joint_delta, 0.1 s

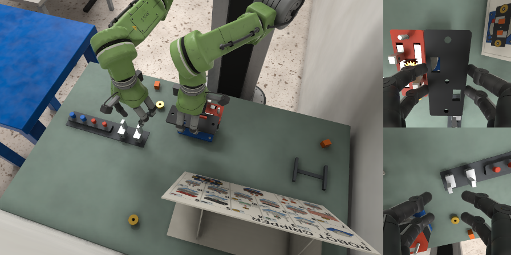R joints 0 1 62 39 135 128 -121, 560 -199 949, 1 0 -100, -25 -97 0, 42, tips 18 -29 146, 18 29 147, -18 29 147, -18 -28 147. L joints -28 15 44 47 131 133 -22, 533 -38 955, 0 0 -100, 100 0 0, 52, tips 18 34 146, 18 -35 146, -18 -34 146, -18 34 146. Torso joints 797. Base. Camera 899 77 1603, -46 -15 -88, -30 95 -1

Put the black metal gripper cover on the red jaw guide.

R500499500500500500500499t500500501i500500500m500500500r500500500 L500493505504498503498485t500486497i500519495m500520495r500479495 B500500500
